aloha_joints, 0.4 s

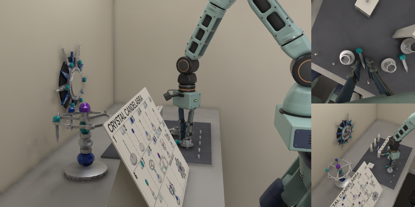R joints 7 33 -9 121 11 27 -73, 424 -108 833, -1 0 -100, 74 -67 0, 20. Torso joints 354. Base. Camera 338 1184 1268, 15 -96 -23, -99 -16 2
[0.127, 0.583, -0.160, 2.109, 0.187, 0.469, -1.267, 0.14, 0.354, 0.000, 0.000, 0.000]

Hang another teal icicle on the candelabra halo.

[0.130, 0.584, -0.156, 2.121, 0.190, 0.446, -1.270, 0.00, 0.354, 0.000, 0.000, 0.000]
